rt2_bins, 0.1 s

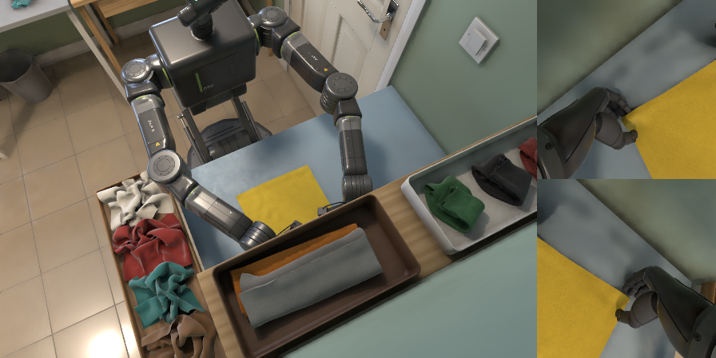R 694 -105 27, -33 5 -94, 94 1 -33, 36, tips 15 21 125, 21 72 125, 4 72 125, -12 73 122, -28 75 110. L 694 127 27, -33 -5 -94, -95 2 33, 37, tips 15 -21 124, 21 -72 126, 4 -73 125, -13 -72 122, -28 -75 109. Base. Camera 844 -173 1043, -36 16 -92, 46 89 -3

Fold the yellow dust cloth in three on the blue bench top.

0 129 127 128 128 128 128 160 128 128 128 128 128 128 128 128 128 128 128 128 128 128 128 129 129 129 129 127 128 158 128 128 128 128 128 128 128 128 128 128 128 128 128 128 128 128 128 128
